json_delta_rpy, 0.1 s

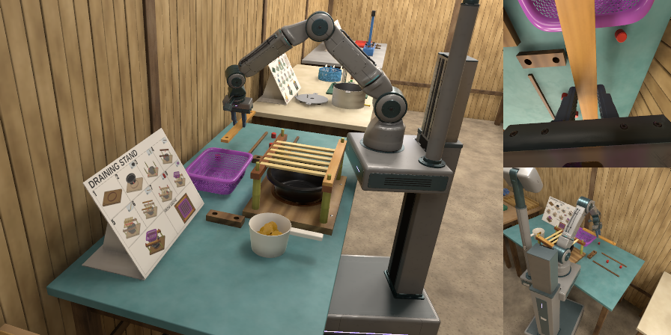R 612 -138 174, -8 -33 -94, 97 -26 1, 29. Base. Camera 552 1534 771, 0 -90 -43, -100 -2 4

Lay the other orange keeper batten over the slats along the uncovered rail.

{"arm": {"position": {"x": -11.8, "y": 24.5, "z": 7.6}, "rotation": {"roll": 0.2, "pitch": 0.1, "yaw": -0.5}, "grip": 0.17}}
